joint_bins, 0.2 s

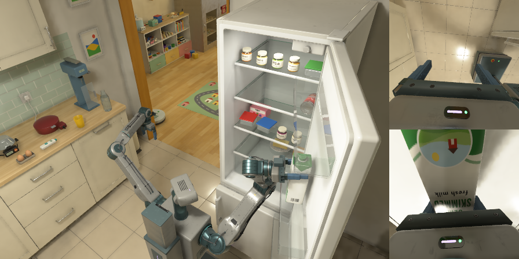R joints 132 15 86 128 94 -36, 219 -551 1449, 36 -92 17, 93 36 0, 67. L joints 0 132 76 132 -99 -10, 440 619 973, 0 0 -100, 0 -100 0, 110. Torso joints 338. Camera -630 -731 2264, 61 52 -60, 60 -79 -7

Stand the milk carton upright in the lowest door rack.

132 114 115 117 126 138 131 127 128 127 128 128 128 255 128
